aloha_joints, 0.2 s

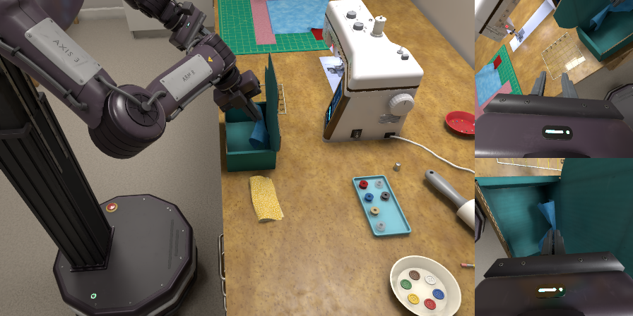R joints 41 21 -75 89 -41 -67 24, 495 -2 858, 50 -1 -86, 86 -1 50, 2. L joints 9 70 -71 132 31 -54 12, 395 212 936, 71 -1 -71, -51 -71 -50, 30. Torso joints 838. Base. Camera 412 -746 1484, 3 69 -72, 100 -7 -3
[0.155, 1.222, -1.235, 2.296, 0.545, -0.940, 0.207, 0.28, 0.707, 0.358, -1.309, 1.550, -0.709, -1.165, 0.419, 0.02, 0.838, 0.000, 0.000, 0.000]

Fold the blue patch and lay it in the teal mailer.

[0.154, 1.223, -1.236, 2.298, 0.550, -0.938, 0.204, 0.28, 0.699, 0.344, -1.340, 1.484, -0.672, -1.112, 0.399, 0.00, 0.838, 0.000, 0.000, 0.000]
